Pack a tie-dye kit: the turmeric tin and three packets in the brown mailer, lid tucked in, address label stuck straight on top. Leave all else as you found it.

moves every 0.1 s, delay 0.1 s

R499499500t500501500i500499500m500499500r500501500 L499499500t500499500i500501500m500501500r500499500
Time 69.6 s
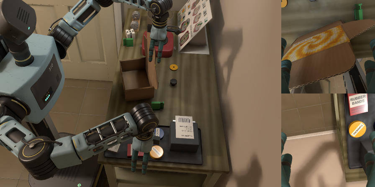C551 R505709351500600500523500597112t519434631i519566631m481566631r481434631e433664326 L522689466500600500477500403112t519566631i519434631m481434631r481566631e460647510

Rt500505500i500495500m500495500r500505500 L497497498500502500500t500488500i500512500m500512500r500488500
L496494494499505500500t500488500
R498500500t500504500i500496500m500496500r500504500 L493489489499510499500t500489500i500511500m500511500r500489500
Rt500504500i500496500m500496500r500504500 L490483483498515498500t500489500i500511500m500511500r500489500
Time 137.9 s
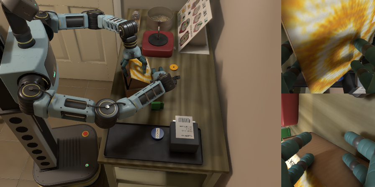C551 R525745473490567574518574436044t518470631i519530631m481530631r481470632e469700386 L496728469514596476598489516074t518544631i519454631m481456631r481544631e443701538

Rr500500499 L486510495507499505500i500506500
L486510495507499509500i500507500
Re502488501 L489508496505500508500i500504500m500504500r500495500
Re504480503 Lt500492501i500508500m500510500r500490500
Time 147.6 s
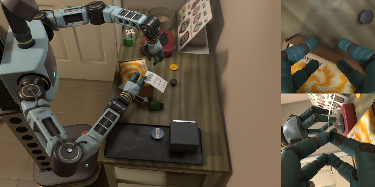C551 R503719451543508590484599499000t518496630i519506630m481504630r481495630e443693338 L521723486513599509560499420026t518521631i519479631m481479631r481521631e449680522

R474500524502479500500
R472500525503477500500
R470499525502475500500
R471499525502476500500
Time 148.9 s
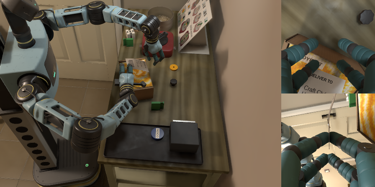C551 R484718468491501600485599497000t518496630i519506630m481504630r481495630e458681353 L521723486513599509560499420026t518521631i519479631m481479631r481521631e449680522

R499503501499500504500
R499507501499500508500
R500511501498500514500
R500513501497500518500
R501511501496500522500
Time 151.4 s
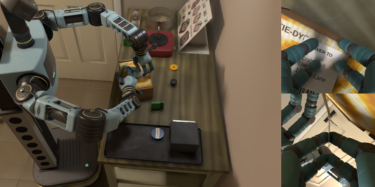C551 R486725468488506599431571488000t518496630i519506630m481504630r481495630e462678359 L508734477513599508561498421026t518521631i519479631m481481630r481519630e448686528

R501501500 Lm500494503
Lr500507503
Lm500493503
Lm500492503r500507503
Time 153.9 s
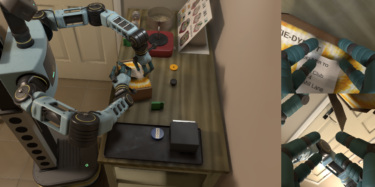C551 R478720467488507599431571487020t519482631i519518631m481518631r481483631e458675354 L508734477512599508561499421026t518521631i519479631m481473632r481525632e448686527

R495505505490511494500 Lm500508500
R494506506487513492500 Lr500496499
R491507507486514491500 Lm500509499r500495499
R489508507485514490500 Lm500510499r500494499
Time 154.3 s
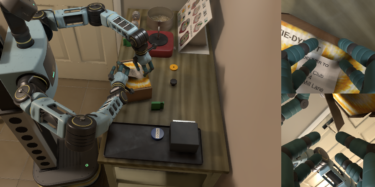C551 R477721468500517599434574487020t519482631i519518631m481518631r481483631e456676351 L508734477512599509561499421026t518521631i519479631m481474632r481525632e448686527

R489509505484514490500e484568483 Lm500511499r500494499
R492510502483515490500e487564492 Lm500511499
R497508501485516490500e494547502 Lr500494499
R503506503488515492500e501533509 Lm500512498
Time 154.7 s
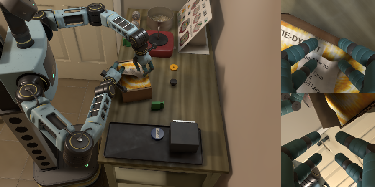C551 R473725470517533593440578483020t519482631i519518631m481518631r481483631e451694346 L508734478512599509561500421026t518521631i519479631m481475632r481523631e448686527

R508505505492511494500e506519512 Lr500495499
R512505505 Lm500512498
R513505505
R510504504 Lr500496500
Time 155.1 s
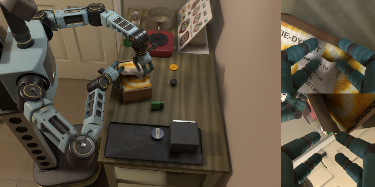C551 R475727471532541585444581482020t519482631i519518631m481518631r481483631e452702348 L508734478512599509561500421026t518521631i519479631m481479631r481521631e448686527

hold
hold
hold
Lm500508499
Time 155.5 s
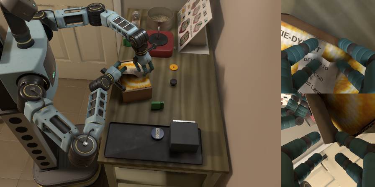C551 R478728472533541585444581482020t519482631i519518631m481518631r481483631e453702350 L508734478512599508561499421026t518521631i519479631m481479631r481521631e448686527

hold
R501500501t500506500i500496500m500494500r500505500 Lr500496500
R502501503
R503501504t500506500i500496500m500494500r500506500
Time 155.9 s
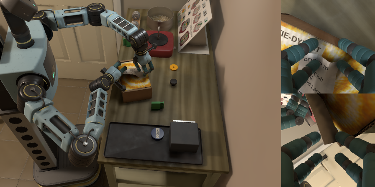C551 R478728472533541585444581482018t519483631i519517631m481517631r481483631e453702350 L508734478512599508561499421026t518521631i519479631m481479631r481521631e448686527

R503501505t500506500i500495500m500494500r500506500 Lm500507499
R502501504t500506500m500494500r500505500 Lr500497500
Rt500506500i500495501m500494500r500506500
Rt500505500i500495501m500495500r500506500 L501502501m500506500
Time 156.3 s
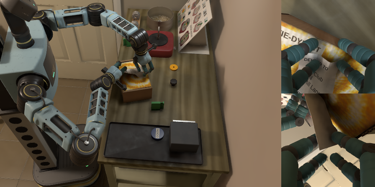C551 R479728474533541585444581482004t519491632i519512631m481509631r481490631e454703351 L508734478512599508561499421026t518521631i519479631m481479631r481521631e448686527

Ri500495500 L501492501
Rt500503499i500497499m500497499r500502499 L499484505500503500500
Rt500512493i500483491m500484491r500515491 L493478511499507501500
Rt500519488i500472482m500471481r500528481 L485480519499513503500m500498500r500501500
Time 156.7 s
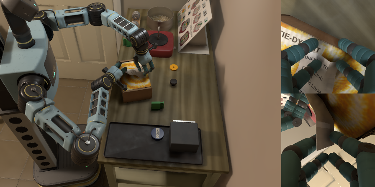C551 R479728474532542585444581482000t519494632i519509632m481507632r481493632e454703351 L509732478512599508560499420026t518521631i519479631m481483631r481519631e448685528

Rt500518489i500472482 L480488527498517505500m500495500r500502500
Rt500511494i500481490m500481489r500518490 L478496531497520507500m500494500r500503500
Rt500510495i500483491m500483490r500516491 L478501533497522508500
L478506532497522508500
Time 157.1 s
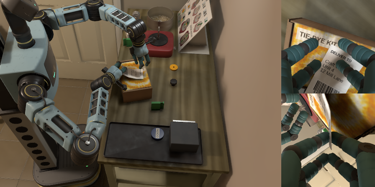C551 R479728474533541585444581482000t519497630i519507631m481505631r481495631e454703351 L503728485509599505546500411026t518521631i519479631m481481631r481520631e445684537

Rm500483491 L479510529498520507500
L483515523498515506500
L489518514499509504500
L495517506
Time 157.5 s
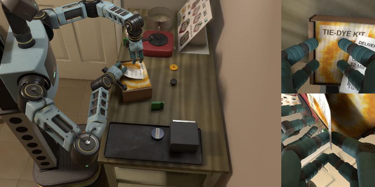C551 R479728474533541585444581482000t519497630i519508631m481505631r481495631e454703351 L497730495502600500525500403026t518521631i519479631m481479631r481522631e440687546

L498511502
hold
hold
hold
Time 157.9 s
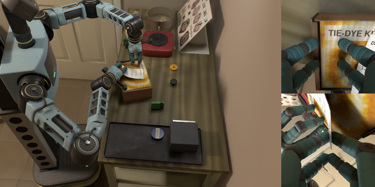C551 R479728474533541585444581482000t519497630i519508631m481505631r481495631e454703351 L495735496500600500521500402026t518521631i519479631m481478631r481522631e439689547

hold
hold
R498500500
Lt500501500
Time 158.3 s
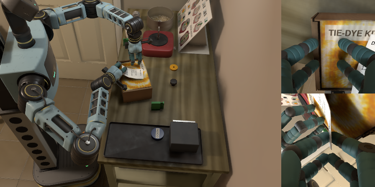C551 R479728474533541585444581482000t519497630i519508631m481505631r481495631e454703351 L495735496500600500521500402026t519521631i519479631m481478631r481522631e439689548

hold
hold
R501494500
R503488500
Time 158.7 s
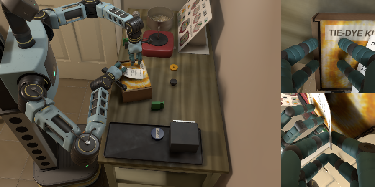C551 R479728474533541585444581482000t519497630i519508631m481505631r481495631e454703351 L495735496500600500521500402027t519522631i519479631m481478631r481522631e439689548

R504483500
R504482500
R504481500501500498500
R504481500502500496500
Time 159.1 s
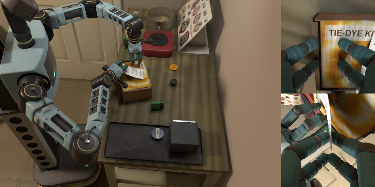C551 R480724474533542585444581482000t519497630i519508631m481505631r481495631e455701351 L495735496500600500521500402027t519522631i519479631m481478631r481522631e439689548

R503483500505500491500
R502485500508500487500
R501489500510498484500
R500494499511495482500i500481490m500481490r500518490 L499498500
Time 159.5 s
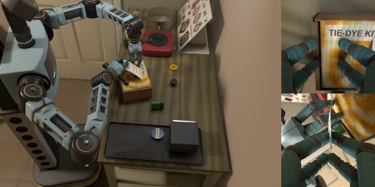C551 R482718474536535587451586486000t519497630i519508631m481505631r481495631e454701350 L495735496500600500521500402027t519522631i519479631m481478631r481522631e439689548

R499499498510492482500t500513493i500477487m500478487r500522487e483524491 L500488499
R498503497509489482500t500515492i500474484m500474484r500525484 L503477498500501499500
R497505496507489484500t500514492i500476485m500476485r500523485 L517472491501501496500
R497505496506490486500t500512494i500479488m500480488r500520488 L533473484502500493500
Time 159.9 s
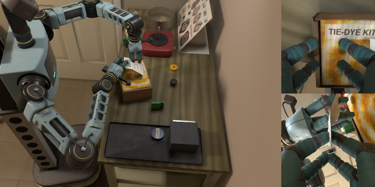C551 R482717474534518592470595493000t519497630i519507631m481505631r481495631e449707348 L496732496500600500521500402027t519522631i519479631m481478631r481522631e439687547

R498504497505492490500t500509496i500483491m500483491r500516491 L546480479502500490500
R499503498504495493500 L551486477502500489500
L544491480502500490500
Rr500517491 L533493485502500492500
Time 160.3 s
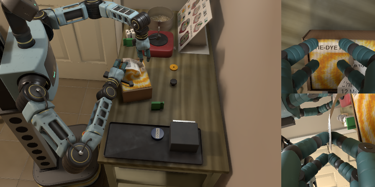C551 R481718473526508596483598497000t519496631i519507631m481505631r481495631e446710346 L509725490508600502520500402027t519522631i519479631m481478631r481522631e445683536

L519496491501500494500
hold
hold
L500499501
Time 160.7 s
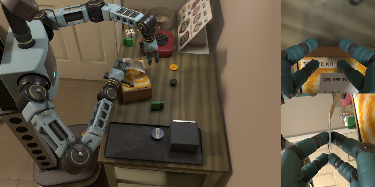C551 R481718472526507596485599497000t518496631i519507631m481505631r481495631e446711346 L518723486515599503520500402027t519522631i519479631m481478631r481522631e448681528

hold
hold
hold
R501503501499499503500
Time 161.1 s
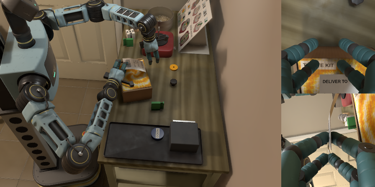C551 R481718472526507596485599497000t518496631i519507631m481505631r481495631e446711346 L518723486516599503520500402027t519522631i519479631m481478631r481522631e448681528

R503506501498499507500
R505511501497499513500
R506514500496499518500
R504513500496499521500t500511495i500481490m500481490r500519490
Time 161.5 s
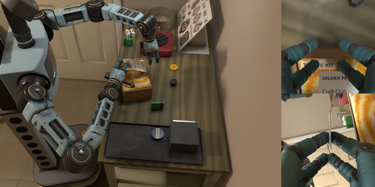C551 R482720473524510597478597496000t518496631i519507631m481505631r481495631e448708346 L518723486516599503521500402027t519522631i519479631m481478631r481522631e448681529

R501510499495500522500t500510495i500483491m500483491r500517491
R498508500494500523500t500511495i500481490m500481490r500519490
R497507500494500524500t500513493i500478487m500478487r500522487
R498507501494500524500t500516491i500474484m500475484r500525484
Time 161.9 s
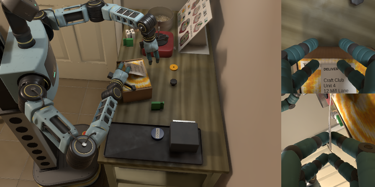C551 R483724472520520596455589491000t518496631i519507631m481505631r481495631e452699347 L518723486516599503521500402027t519522631i519479631m481478631r481522631e448681529

R499507501495500523500t500518490i500471481m500472481r500528481 L497500500
R501506500495500522500t500520488i500469478m500469478r500531478 L491504495499500502500
R501505500495500520500t500522486i500466474m500466474r500533475e512447521 L482508489499500505500
R501504500495500515500e509456520 L470514481498500508500
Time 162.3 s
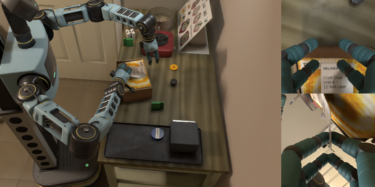C551 R483727473513529595433573487000t519497630i519507631m481505631r481495630e457685351 L517723486515599503521500402027t519522631i519479631m481478631r481522631e447681529

R501503500496500510500t500521487i500466475e506469516 L462519477498500510500
Rt500519489i500469478m500469478r500530479e504483512 L465523479498500509500
Rt500513493i500476486m500477486r500523486 L474524485499500507500
Rt500509496i500483491m500483491r500516491 L484523492
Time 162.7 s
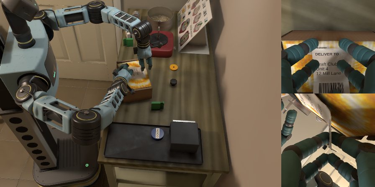C551 R483728472508535593423562484000t519497630i519507630m481505631r481495630e459673356 L507729479506600501521500402027t519522631i519479631m481478631r481522631e447685530

L491519496
L495512499499500501500
hold
Lt500499500
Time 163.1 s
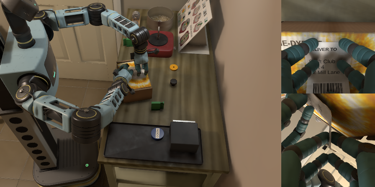C551 R483728472508535593423561483000t519496631i519507631m481505631r481495631e459672357 L503735477503600501521500402027t519522631i519479631m481478631r481522631e447687530

hold
Lm500500501
hold
Rt500505498i500491496m500491496r500509496 Li500499501
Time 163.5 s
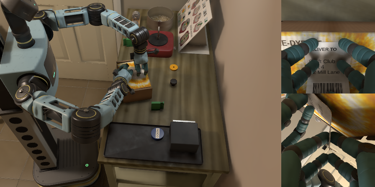C551 R483728472508535593423562483000t519496631i519507631m481505631r481495631e459673357 L503735477503600500521500402027t519522631i519479631m481478631r481521631e447688530

Rt499500500i500499500m500499500r500500501
Rt500498500i500502500m500502500r500498500 Lr500500501
Rt500496500i500504500m500504500r500496500
Rt500489499i500510499m500509499r500491499
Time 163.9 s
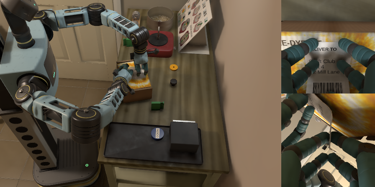C551 R483728472508535593423562483000t518495631i519509631m481507632r481493632e459672357 L503735477503600500521500402027t519522631i519479631m481478631r481521631e447688530

Rt500490500i500511500r500493500 Lr500501501
Ri500510500m500506500r500495500
Ri500508500 Li500499501
hold
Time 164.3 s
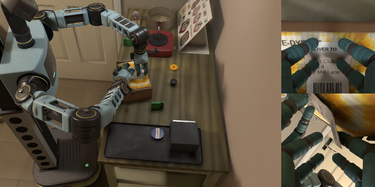C551 R483728472508535593423562483017t518485631i519518631m481515631r481485631e459673357 L503735477502600500521500402027t519522631i519479631m481478631r481521631e447688530

R499498501r500499500
R498498501500500501500i500502500
R498498500500500503500
R497499500499500505500i500500501
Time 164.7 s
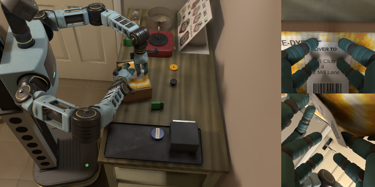C551 R483728472508535593423562483021t518484631i519522630m481515631r481484631e459672357 L503735477502600500521500402026t519521631i519479631m481478631r481521631e447688530

R497499500499500507500
R496500500498500509500i500500501
R495500500498500511500 Li500498501
R495499500497500512500 Lr500502501
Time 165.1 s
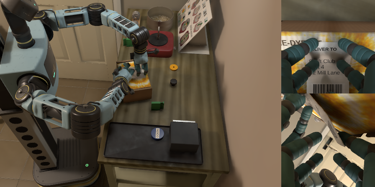C551 R483728472506537593419556483019t518484631i519519631m481515631r481484631e459668359 L503735477502600500521500402026t519521631i519479631m481478631r481521631e447688530

R495499500497500512500 Lm500500501
R496499500497500510500 Lt500501500
hold
Ri500506501 Li500497501
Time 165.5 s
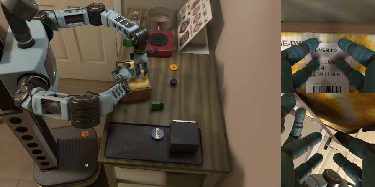C551 R482728472501540592413545481015t518484631i519516630m481516631r481484631e459661364 L503735477502600500521500402026t518521631i519479631m481479631r481521631e447688530

R497500500
Ri500507501 Li500496501m500499501
Ri500500501
Ri500496500
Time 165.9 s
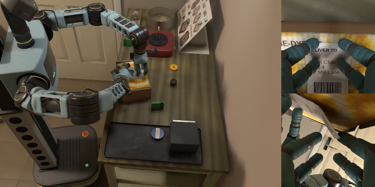C551 R481728472500540592412543481020t518484631i519520631m481516631r481484631e459660365 L503735477502600500521500402026t518522631i519480631m481479631r481522631e447688530

Lr500502500
Li500496501m500498500
R501500501 Li500495501
Lm500498501
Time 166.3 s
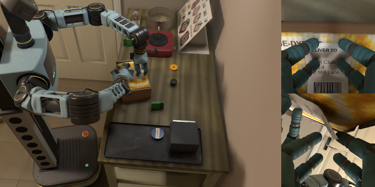C551 R481728472500540591412543481017t518484631i519517631m481516631r481484631e459660365 L503735477502600500521500402026t518522631i519480631m481479631r481522631e447688530

Lt500501501
Lm500498501
Li500495502
hold
R500501500500500501500
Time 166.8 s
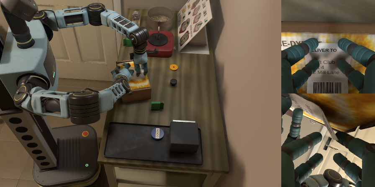C551 R481728472500540591412543481017t518484631i519517631m481516631r481484631e459660365 L503735477503600500521500402026t518521631i519479631m481479631r481522631e447688530

R499501500500501502500
R497502500499501504500 Lm500498501r500500501
R494502500499500504500
R493502499499500504500e500502500
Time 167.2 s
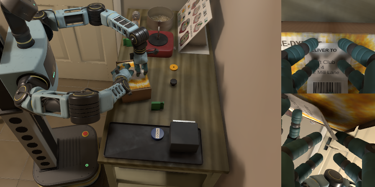C551 R481728472500541591411541481017t518484631i519517631m481516631r481484631e459660365 L503735477503600500521500402026t518521631i519479631m481479631r481522631e447688530

R495502500
R497501500 Lt501502501
hold
hold
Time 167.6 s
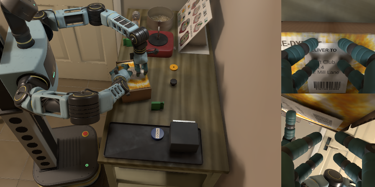C551 R479729472498541591409538481017t518484631i519517631m481516631r481484631e459660364 L503735477503600500521500402026t519521631i519479631m481478631r481522631e447688530

Li500495501r500500499
Lt500503500
R498495500501500500500
R495485500504502499500
R495473497507504498500 L499501502500499500500
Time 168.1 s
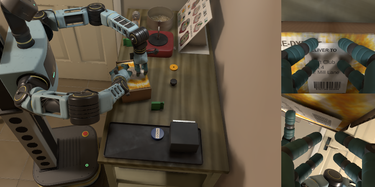C551 R479728471498541591409538481017t518484631i519517631m481516631r481484631e459660364 L503735477503600500521500402027t519521631i519479631m481479631r481522631e447688530

R500463492511506498500 L495492503500498500500
R512458486514507497500e482515465 L490488505500496500500
R524458480516507497500e482516467 L484488508499494500500t500500501i500498501m500499500
R534459476516508496500e483518470 L483498509500493500500t500498500i500502500m500501500
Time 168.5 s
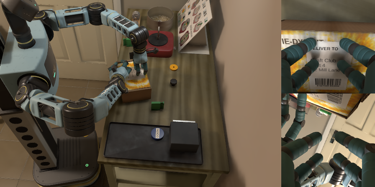C551 R480718469504531595409541491016t518484631i519517631m481516631r481484631e454662355 L502733478502600501523500403033t519524631i519475632m481477632r481522631e447687531

R540461473516508496500e485518475 L489510507i500504499m500501499
R542462473516509497500e488518481 L496516504
R543463474516508497500e491519484 L500513502
R538467477514508497500e494517489 L499502500
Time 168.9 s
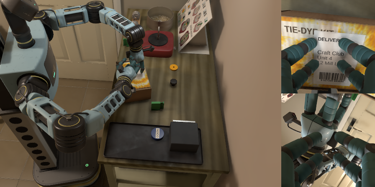C551 R492704461514514598411545507016t518484631i519517631m481516631r481484631e449668346 L498735480502600501528500404028t519522631i519477632m481478631r481522631e445688535

R530475482511506498500e497513493 L498494501
R520483489507504498500i500499500 L494489492
R509490494504502499500 L489488478500501500500
L487496472500502500500
